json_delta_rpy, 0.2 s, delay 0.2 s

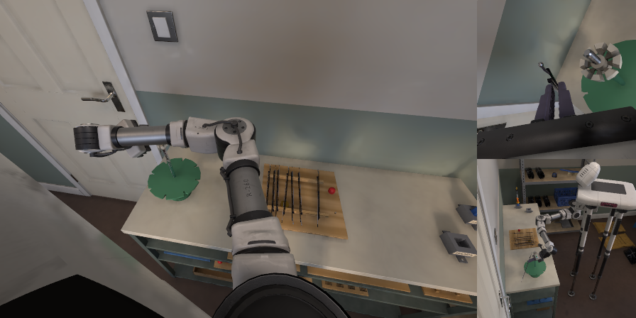R 549 563 246, 77 9 -63, -35 -77 -54, 8. Base. Head 30 47. Camera 238 40 709, 59 34 -73, 50 -87 0

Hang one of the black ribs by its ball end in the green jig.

{"arm": {"position": {"x": -2.9, "y": -2.9, "z": -5.4}, "grip": 0.00}}
